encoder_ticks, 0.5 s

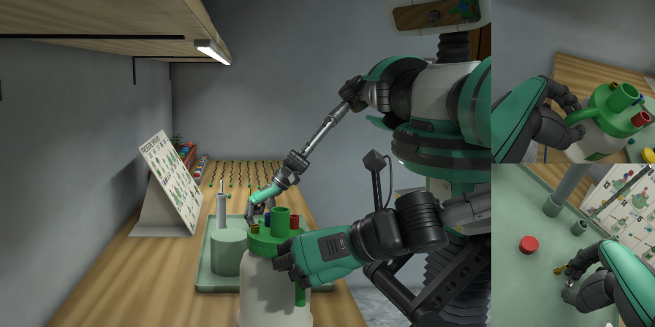R joints 87 99 -124 125 20 -36 74, 351 -392 19, 0 -1 -100, 99 -16 0, 18, tips 15 30 124, 24 63 125, 6 64 125, -10 40 66, -21 39 60. L joints 18 96 -41 125 137 -10 7, 418 211 180, 1 -81 -59, -100 -7 7, 21, tips 15 -29 124, 24 -65 125, 6 -65 125, -10 -41 66, -22 -39 60. Torso joints 282. Base. Camera 622 859 474, -17 -96 -20, -98 17 1
3042,3175,633,3469,2272,1640,2895,18,15,30,124,24,63,125,6,64,125,-10,40,66,-21,39,60,2255,3145,1581,3473,3605,1935,2122,21,15,-29,124,24,-65,125,6,-65,125,-10,-41,66,-22,-39,60,282,0,0,2048

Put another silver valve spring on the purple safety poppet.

3041,3182,640,3475,2280,1638,2884,8,15,36,124,24,59,125,6,59,125,-10,40,66,-21,39,60,2256,3145,1580,3473,3606,1935,2121,20,15,-29,124,24,-65,125,6,-65,125,-10,-41,66,-22,-39,60,282,0,0,2048
